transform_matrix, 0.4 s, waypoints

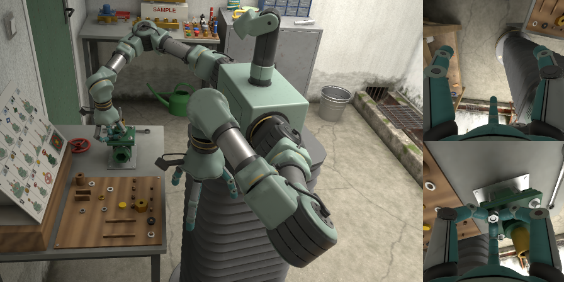R 437 -343 112, -10 -7 -99, -82 -57 13, 20, tips 0 -19 132, 15 10 131, -15 9 131. L 278 299 366, 0 0 -100, 50 -87 0, 142, tips 0 82 147, 71 -41 147, -71 -41 147. Base. Camera 487 890 967, -29 -77 -57, -95 29 9
right matrix: 0.570 -0.815 -0.105 0.437 -0.822 -0.565 -0.069 -0.343 -0.003 0.126 -0.992 0.112; gripper: 0.020; thumb: 0.000 -0.019 0.132; index: 0.015 0.010 0.131; middle: -0.015 0.009 0.131
left matrix: 0.868 0.496 0.000 0.278 0.496 -0.868 -0.001 0.299 0.000 0.001 -1.000 0.366; gripper: 0.142; thumb: 0.000 0.082 0.147; index: 0.071 -0.041 0.147; middle: -0.071 -0.041 0.147
base: 0.000 0.000 0.000

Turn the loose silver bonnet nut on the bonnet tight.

right matrix: 0.568 -0.817 -0.103 0.438 -0.823 -0.564 -0.068 -0.343 -0.003 0.124 -0.992 0.112; gripper: 0.024; thumb: 0.000 -0.020 0.133; index: 0.017 0.010 0.133; middle: -0.017 0.010 0.133
left matrix: 0.869 0.496 0.000 0.278 0.496 -0.869 0.000 0.298 0.000 0.000 -1.000 0.366
